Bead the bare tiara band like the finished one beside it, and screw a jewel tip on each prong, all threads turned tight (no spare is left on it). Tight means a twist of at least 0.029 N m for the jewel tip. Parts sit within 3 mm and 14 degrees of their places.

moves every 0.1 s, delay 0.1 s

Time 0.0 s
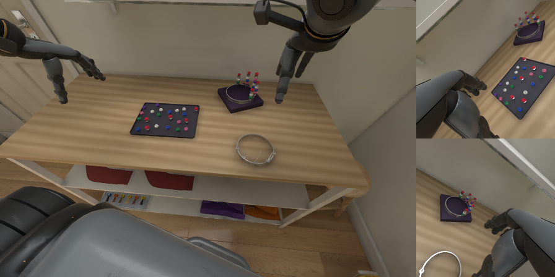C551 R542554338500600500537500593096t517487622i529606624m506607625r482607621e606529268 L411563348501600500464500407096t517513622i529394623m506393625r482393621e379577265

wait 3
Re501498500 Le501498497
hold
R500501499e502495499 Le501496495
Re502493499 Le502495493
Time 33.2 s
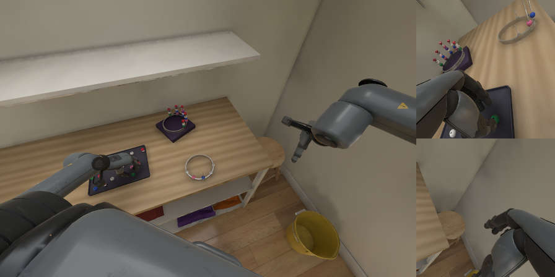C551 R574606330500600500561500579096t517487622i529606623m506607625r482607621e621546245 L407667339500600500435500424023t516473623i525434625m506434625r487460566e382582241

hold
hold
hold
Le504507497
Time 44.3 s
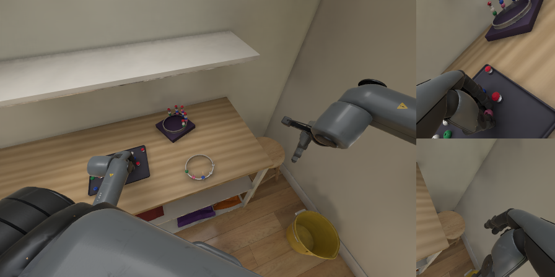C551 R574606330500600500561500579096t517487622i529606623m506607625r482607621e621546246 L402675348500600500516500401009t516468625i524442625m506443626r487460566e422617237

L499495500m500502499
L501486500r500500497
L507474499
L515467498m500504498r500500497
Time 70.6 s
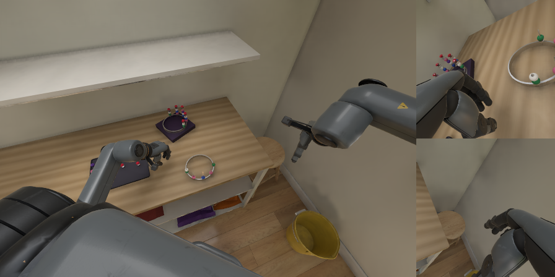C551 R574606330500600500561500579096t517487622i529606623m506607625r482607621e621546246 L441659350496600500456498410022t517473624i525434625m506434625r487460566e413615244

L439506517500500498500
L440506517500500498500
L445507516
L454507514500500499500
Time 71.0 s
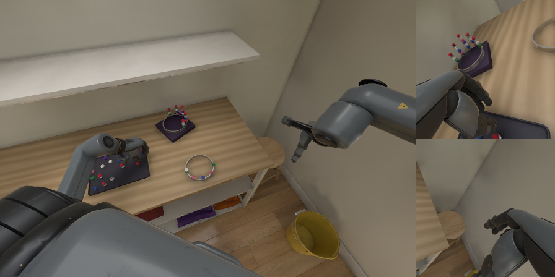C551 R574606330500600500561500579096t517487622i529606623m506607625r482607621e621546246 L413662358499600500456499410022t517473624i525434625m506434625r487460567e406612251

L471510508
L488512503
L497508501
hold
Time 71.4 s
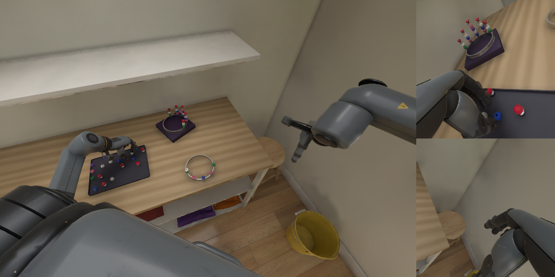C551 R574606330500600500561500579096t517487622i529606623m506607625r482607621e621546245 L400666362501600500456500410022t517473624i525434625m506434625r487460567e404610257

hold
hold
L502504499
L504508499
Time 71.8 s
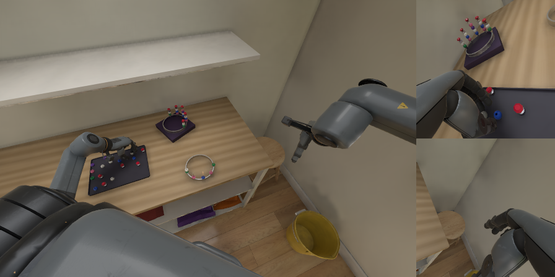C551 R574606330500600500561500579096t517487622i529606623m506607625r482607621e621546246 L399667362500600500456500410022t517473624i525434625m506434625r487460567e404611257

L505512500
L504515500
L502514500
L501510500
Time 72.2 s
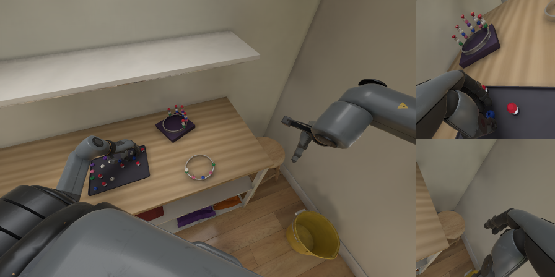C551 R574606330500600500561500579096t517487622i529606623m506607625r482607621e621546246 L401672362500600500456500410022t517473624i525434625m506434625r487460567e406612257

hold
L500502500
Li500499500
hold
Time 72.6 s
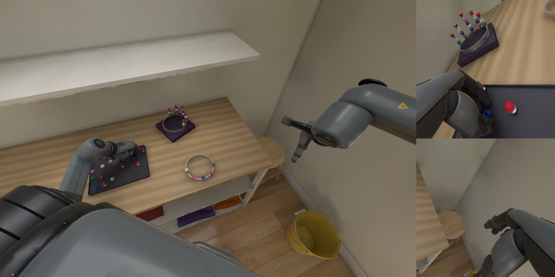C551 R574606330500600500561500579096t517487622i529606623m506607625r482607621e621546246 L401674362500600500456500410022t517473624i525435625m506434625r487460567e406612258

Lt500497500i500503500m500503500
Lt500494500i500505500m500506500
hold
Lt500495500i499506500m500506500
Lt500495500i499505500m500506500
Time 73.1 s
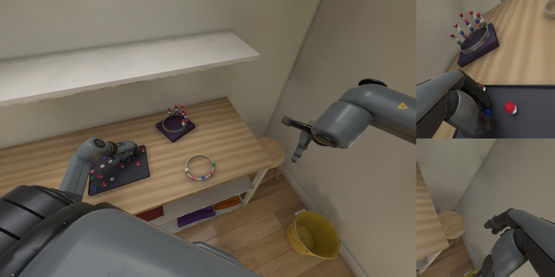C551 R574606330500600500561500579096t517487622i529606623m506607625r482607621e621546246 L401674362500600500456500410013t517468624i525439625m506439625r487460567e406612258

Lt500499500i499505500m500501500
Lt500497499i500502499m500502499
Lt501493498i500503499m500503498r500500499
L499501499t501492498m500504498r500500497
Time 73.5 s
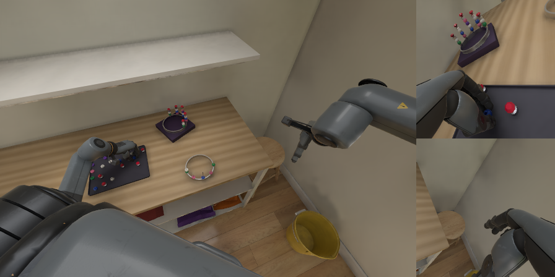C551 R574606330500600500561500579096t517487622i529606623m506607625r482607621e621546246 L401674362500600500456500410011t517468624i524442625m506441625r487460567e406612258

L499496499
L501488499r500500497
L508478497r500500497
L518473493
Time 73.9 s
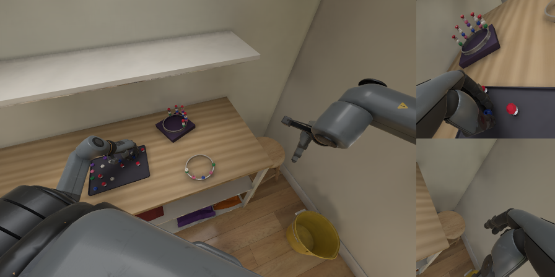C551 R574606330500600500561500579096t517487622i529606623m506607625r482607621e621546245 L402670362500600500456500410009t517467624i525442625m506441625r487460563e406612257

L534479487e504501482
L548487483r500499498e510505478
L555492481
L557493480
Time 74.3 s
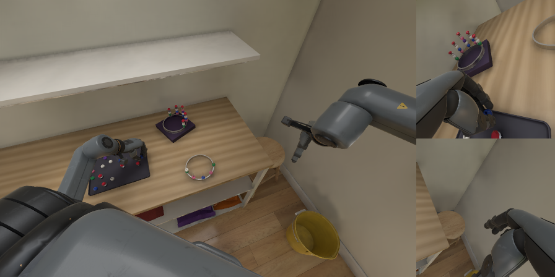C551 R574606330500600500561500579096t517487622i529606623m506607625r482607621e621546246 L419662356500600500456500410009t517467624i525442625m506441625r487459561e407612250

L557493480
L556493480
L556493480
L556493480501500500500
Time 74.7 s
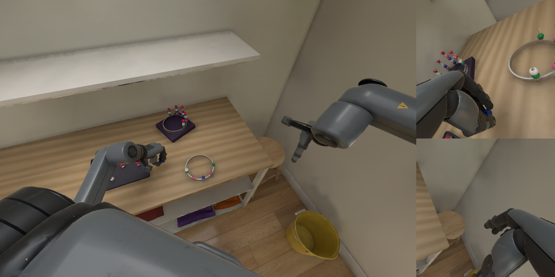C551 R574606330500600500561500579096t517487622i529606623m506607625r482607621e621546246 L444660347500600500456499410009t517467624i525442625m506441625r487459560e413614241

L556493480
L555493480500500499500
L549494483e519505494
L541495485e515504496
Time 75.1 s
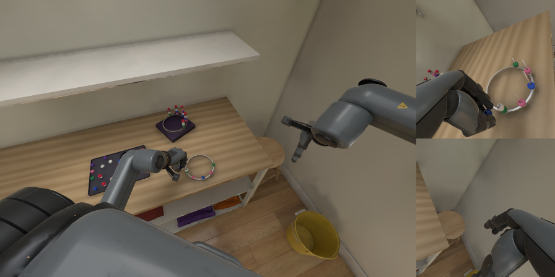C551 R574606330500600500561500579096t517487622i529606623m506607625r482607621e621546246 L469657338500600500456500410009t517467624i525442625m506441625r487459560e424617236

L529496490e513503497
L517498494e509502498
L508499497e503501500
hold
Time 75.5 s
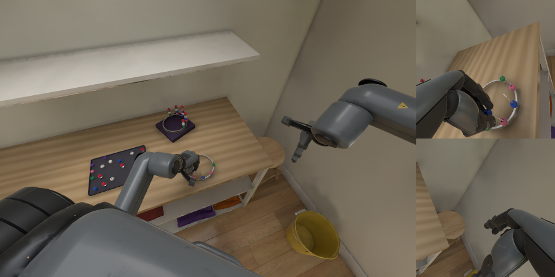C551 R574606330500600500561500579096t517487622i529606623m506607625r482607621e621546246 L480656334500600500456500410009t517467624i525442625m506441625r487459560e429619234

hold
hold
L499501500
L500503500
L500504499
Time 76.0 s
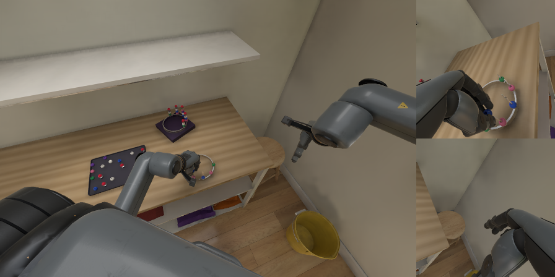C551 R574606330500600500561500579096t517487622i529606623m506607625r482607621e621546246 L480656334500600500456500410009t517467624i525442625m506441625r487459560e429619234

L500503499
L500504499
L500505500
L500507500
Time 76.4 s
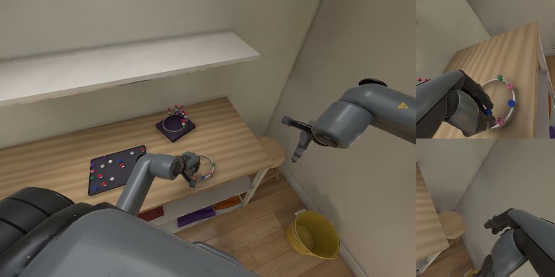C551 R574606330500600500561500579096t517487622i529606623m506607625r482607621e621546246 L480658334500600500456500410009t517467624i525442625m506441625r487459560e429619234

L500509500
L500513500
L500516500
L500514499
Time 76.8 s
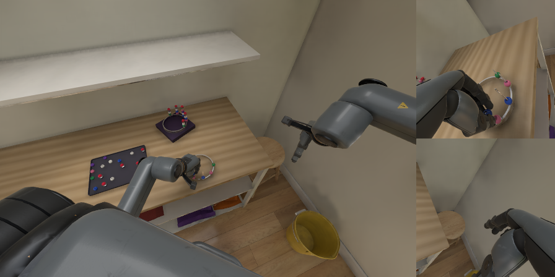C551 R574606330500600500561500579096t517487622i529606623m506607625r482607621e621546246 L480663334500600500456500410009t517467624i525442625m506441625r487459560e430619233

L500510499
L500505500
hold
hold
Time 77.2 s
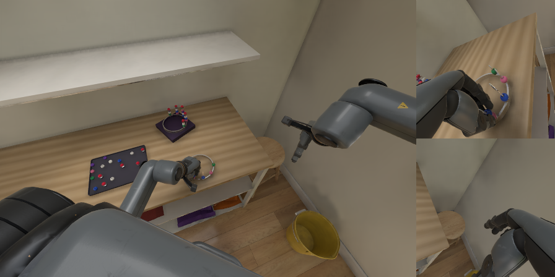C551 R574606330500600500561500579096t517487622i529606623m506607625r482607621e621546246 L480667334500600500456500410009t517467624i525442625m506441625r487459560e430618233

hold
Lt500497499i500502499m500502499
Lt500501500i500501500m500501500
Li500499500m500499500
L500499500t500501500i500498500m500498500
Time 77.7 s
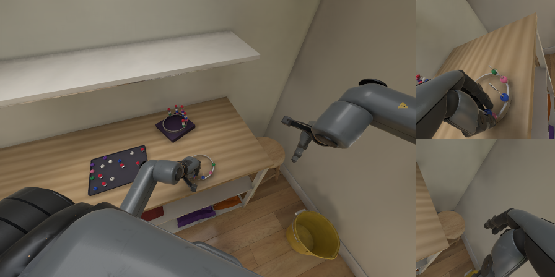C551 R574606330500600500561500579096t517487622i529606623m506607625r482607621e621546246 L480667334500600500456500410011t517468624i524442625m506441625r487459560e430619233

L500494500t500502500i500497500m500497500
L499485500t500503500i500496500m500497500e497499501
L497474500t500505500i501493500m500495500r500501503e496499502
L491469500500499500500t500503500r500501504e496499501
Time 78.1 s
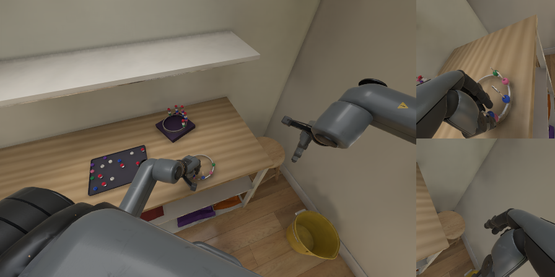C551 R574606330500600500561500579096t517487622i529606623m506607625r482607621e621546246 L480664334500600500456500410016t516470624i525439625m506438625r487459560e429618233

L472481500500496500500i500497500r500501505e490495494
L453497499500494500500r500500504e484490486
L442506499500492500500e482487483
L438509499500492500500e482486484
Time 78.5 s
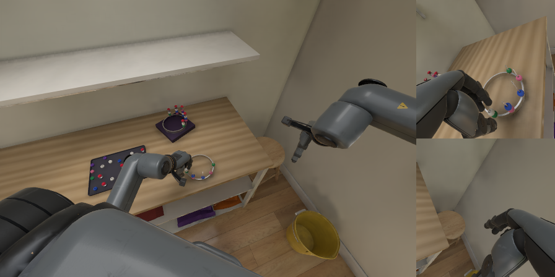C551 R574606330500600500561500579096t517487622i529606623m506607625r482607621e621546246 L468655333500600500461500408023t516473624i525434625m506434625r487460565e425616230

L437510499500492500500r500500501e483486486
L437510500500492501500e485487489
L438510500500492501500e491490492
L438510499500492500500e498495494
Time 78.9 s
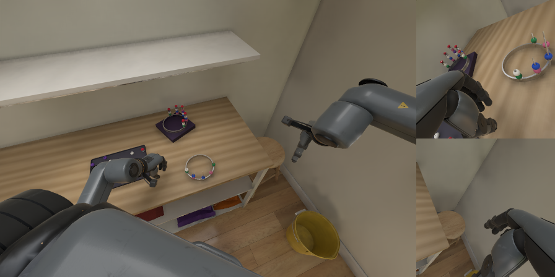C551 R574606330500600500561500579096t517487622i529606623m506607625r482607621e621546246 L441659333500600500472500404023t516473624i525434625m506434625r487460567e417610224

L438510499499492500500e500499497
L438510499500492501500e495498501
L438510499500492501500e490496503
L439510499500492500500e488496506
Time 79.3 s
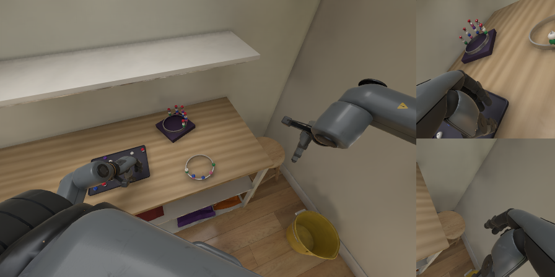C551 R574606330500600500561500579096t517487622i529606623m506607625r482607621e621546246 L413663333500600500485500401023t516473624i525434625m506434625r487460567e416608223

L445508499500492500500
L452507499500494501500
L467505500500496501500
L481503500500497501500
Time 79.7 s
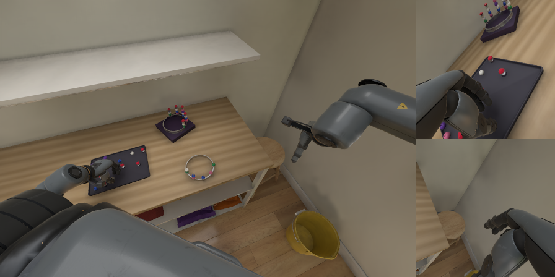C551 R574606330500600500561500579096t517487622i529606623m506607625r482607621e621546246 L388667332501600500496500400023t516473624i525434625m506434625r487460567e411607226

L491501499
hold
L500500500
hold
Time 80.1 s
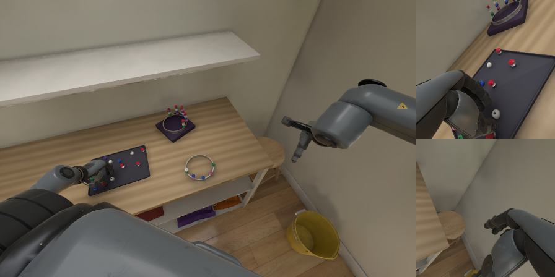C551 R574607330500600500561500579096t517487622i529606623m506607625r482607621e621546246 L382667332500600500498500400023t516473624i525434625m506434625r487460567e409607227

hold
L501503501
L502506502
L503511502
L503514502
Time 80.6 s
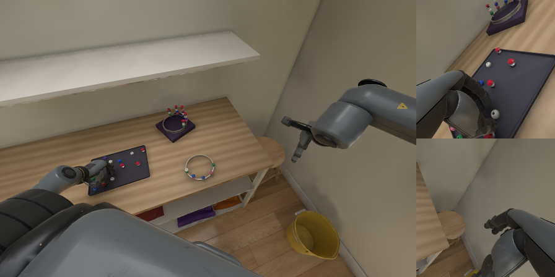C551 R574606330500600500561500579096t517487622i529606623m506607625r482607621e621546246 L383669333500600500498500400023t516473624i525434625m506434625r487460567e410608228

L502512502
L501508501
L500504500
hold
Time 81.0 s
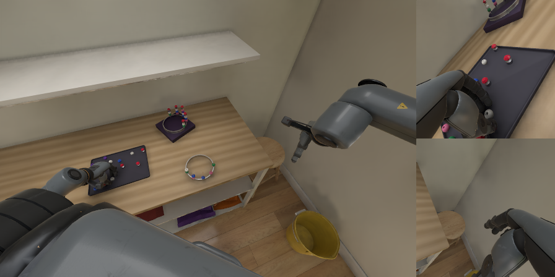C551 R574606330500600500561500579096t517487622i529606623m506607625r482607621e621546246 L384674333500600500498500400023t516473624i525434625m506434625r487460567e411609229

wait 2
Lt500493500i499506500m500506500
hold
Lt500493499i499507499m500506499
Lt500493499i499507499m500506499
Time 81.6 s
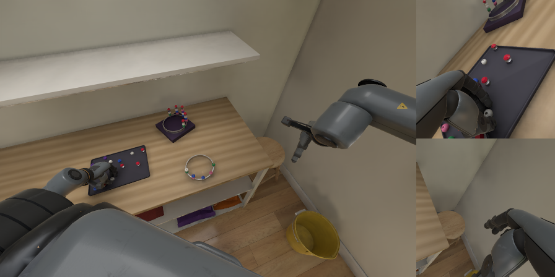C551 R574607330500600500561500579096t517487622i529606623m506607625r482607621e621546246 L383674334500600500498500400015t516469624i525438625m506438625r487460567e411609229

Lt500498500i500504500m500506500
Lt501498500i500501500m500501500
Lt501493498i500502499m500501499r500500498
Lr500500497
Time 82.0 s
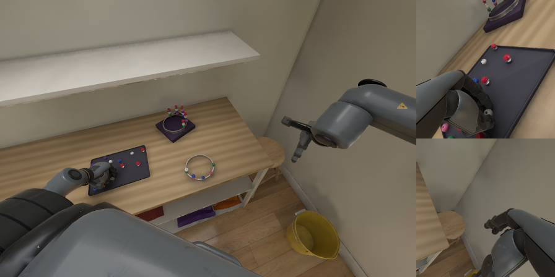C551 R574607330500600500561500579096t517487622i529606623m506607625r482607621e621546246 L383674334500600500498500400010t516468625i525441625m506442626r487460567e411609229

Lt501491498i500504499m500503499e491494498
Lm500504499r500500497e476482496
L499501499e467473497
L499501498i500505499m500504498r500500497e465469500
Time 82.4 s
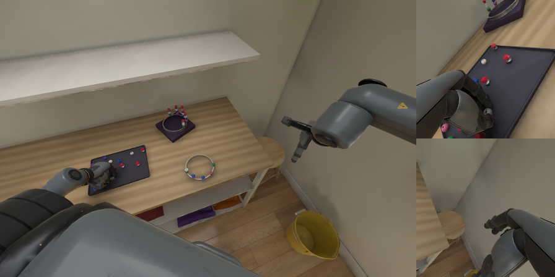C551 R574606330500600500561500579096t517487622i529606623m506607625r482607621e621546246 L383674334500600500498500400009t516466624i525441625m506441625r487460564e406605229

Le467467503
L499501498e469467508
Lr500499499e471466511
Le473466515
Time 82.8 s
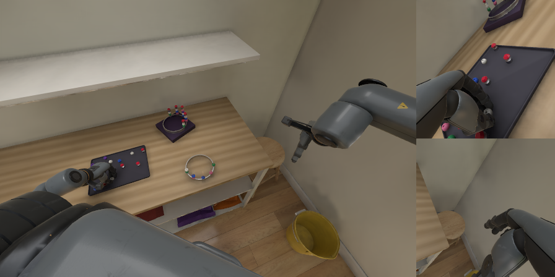C551 R574606330500600500561500579096t517487622i529606623m506607625r482607621e621546246 L383674334500600500498500400008t516466624i525441625m506442625r487460561e391591230

L499502499e476466518
L499502498e479467521
Le483470522
Le487473522
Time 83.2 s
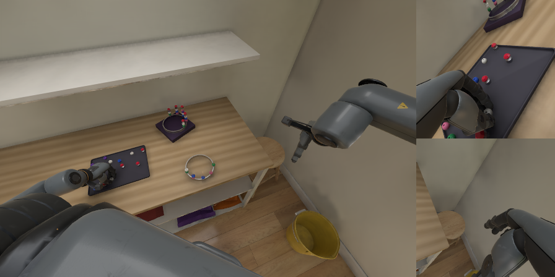C551 R574606330500600500561500579096t517487622i529606623m506607625r482607621e621546246 L383674334500600500498500400008t516466624i525441625m506442625r487459560e380576238

L500501499e491479519
Le494484515
L500501499e496489510
Le498494506
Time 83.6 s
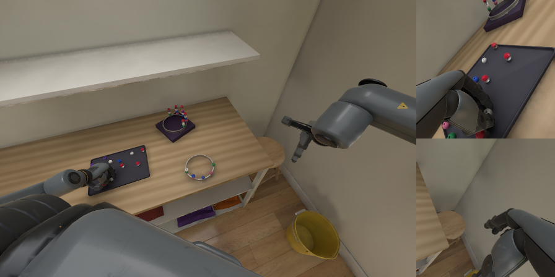C551 R574606330500600500561500579096t517487622i529606623m506607625r482607621e621546246 L383674334500600500498500400008t516466624i525441625m506442625r487459560e376566246

hold
L501497500
L501491501
L510484504
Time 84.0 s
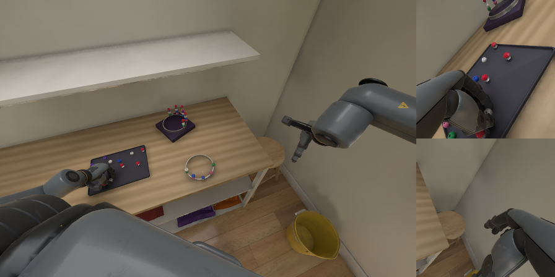C551 R574606330500600500561500579096t517487622i529606623m506607625r482607621e621546246 L383673333500600500498500400008t516466624i525441625m506442625r487459560e375563247

L526482505500499500500e495464531
L544485507e500463548
L556491508500499500500e506469558
L562492510
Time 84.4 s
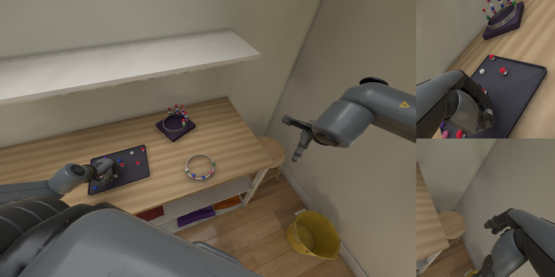C551 R574606330500600500561499579096t517487622i529606623m506607625r482607621e621546246 L395667335500600500499500400008t516466624i525441625m506442625r487459560e374550260

L562493510500499500500
L562493509500498500500
L563493508
L564493509500499499500
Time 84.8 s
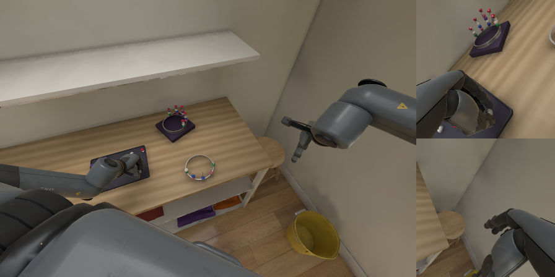C551 R574607330500600500561500579096t517487622i529606623m506607625r482607621e621546245 L422664339500600500501500400008t516466624i525441625m506442625r487459560e377549276

L564493510
L565493511501499500500
L564493511e522555517
L564492510501499500500e529551522
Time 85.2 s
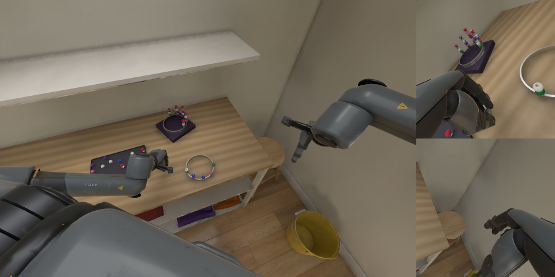C551 R574606330500600500561499579096t517487622i529606623m506607625r482607621e621546246 L450662343500600500503500400008t516466624i525441625m506442625r487459560e381571279

L563492509e536549523
L563493509500499500500e542545524
L563493509500498500500e548540525
L559494509e549532524
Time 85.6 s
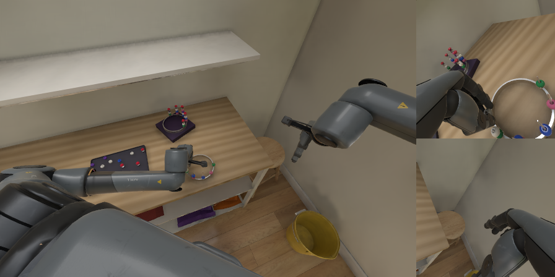C551 R574606330500600500561499579096t517487622i529606623m506607625r482607621e621546246 L478659347500600500505500400008t516466624i525441625m506442625r487459560e396593290

L553496508i500505498m500503499e546523520
L539501505501499500500e535515513
L520507502
L507509501
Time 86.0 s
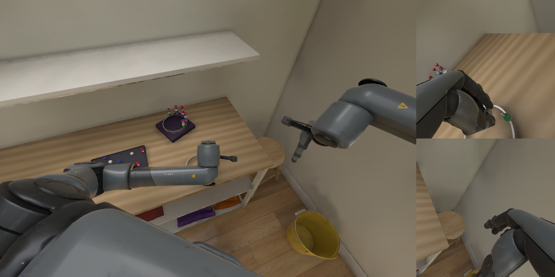C551 R574606330500600500561500579096t517487622i529606623m506607625r482607621e621546246 L501658350499600500507500400008t516466624i525441625m506442625r487459560e416604298

hold
hold
hold
hold
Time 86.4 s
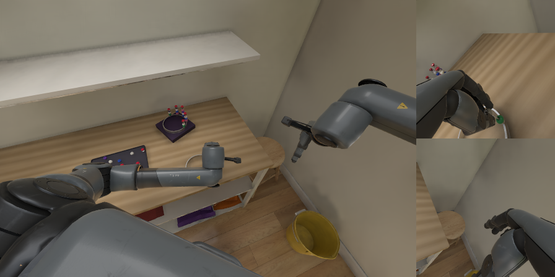C551 R574606330500600500561500579096t517487622i529606623m506607625r482607621e621546246 L503660351500600500507500400008t516466624i525441625m506441625r487459560e418605299

L500502500498500501500
L500503500497500503500
L501503500497500504500
L502504500497500504500
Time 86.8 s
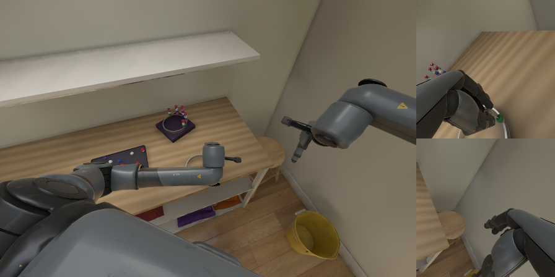C551 R574606330500600500561500579096t517487622i529606623m506607625r482607621e621546246 L503661351498600498507498400008t516466624i525441625m506441625r487459560e419605299

L501505500498500502500
L500506500
L500507499
L500509499
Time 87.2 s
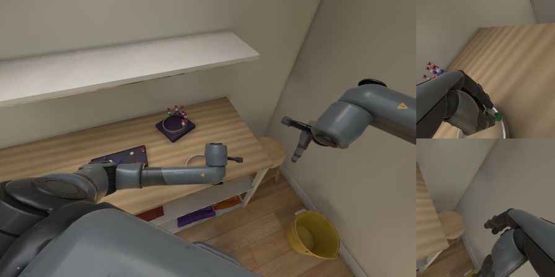C551 R574606330500600500561500579096t517487622i529606623m506607625r482607621e621546246 L503663351494600495507495400008t516466624i525441625m506441625r487459560e421606300

L500510500
L500509500
L500505500
hold
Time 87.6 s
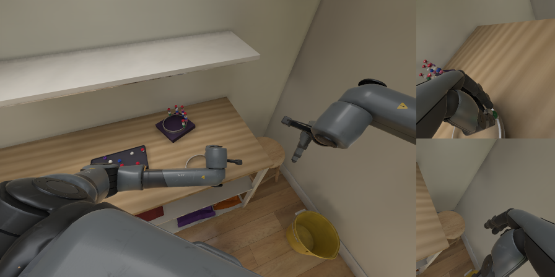C551 R574606330500600500561500579096t517487622i529606623m506607625r482607621e621546246 L503667351494600495507495400008t516466624i525441625m506441625r487459560e422607299

hold
hold
Lt501494498i500504499m500502499
L499499500t500498500i500501500m500501500
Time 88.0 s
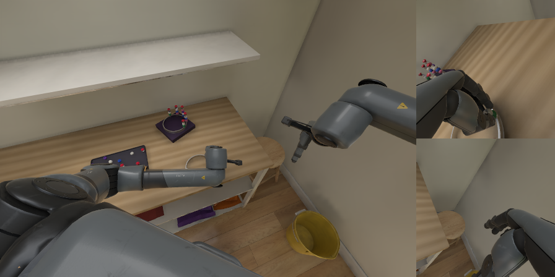C551 R574606330500600500561500579096t517487622i529606623m506607625r482607621e621546246 L503667351494600495507495400008t516466624i525441625m506441625r487459560e422607299

L500500500t500501500i500499500m500499500
L500500500t500501500i500499500m500499500
L500494500t500502500i500498500m500498500
L498487500t500502500i500497500m500497500
